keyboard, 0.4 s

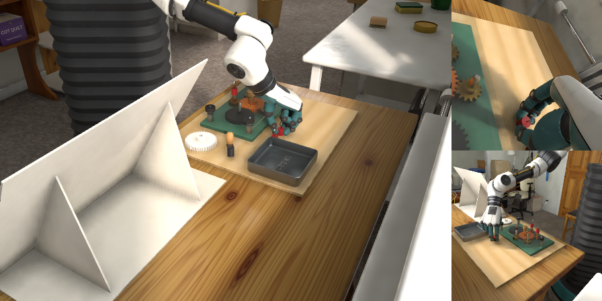R 138 528 883, 0 100 0, 97 0 26, 7, tips 16 35 123, 24 56 125, 6 57 124, -10 42 56, -22 41 51. Base. Camera 550, 0 56 83, 100 -1 0

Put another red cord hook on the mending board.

> r1 z13 thumb 0 -16 3 index 1 13 2 middle 0 13 2
